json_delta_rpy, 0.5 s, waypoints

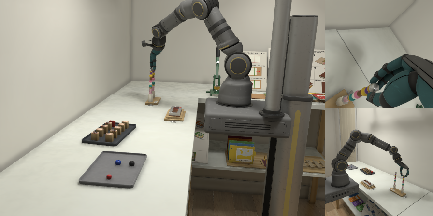R 447 -332 969, -1 2 -100, 28 -96 -2, 12, tips 11 27 104, 20 52 106, 6 51 105. Base. Camera 181 1403 1174, 12 -97 -23, -99 -13 3

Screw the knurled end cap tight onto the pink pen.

{"arm": {"position": {"x": 0.3, "y": -2.0, "z": 4.0}, "rotation": {"roll": -0.9, "pitch": -0.3, "yaw": 63.3}, "grip": 0.20, "thumb": {"thumb_x": 0.1, "thumb_y": -1.3, "thumb_z": 0.0}, "index": {"index_x": 0.0, "index_y": 2.4, "index_z": 0.0}, "middle": {"middle_x": 0.0, "middle_y": 3.0, "middle_z": 0.0}}, "base": {"forward": 0.0, "left": 0.6, "turn_left": 0.0}}
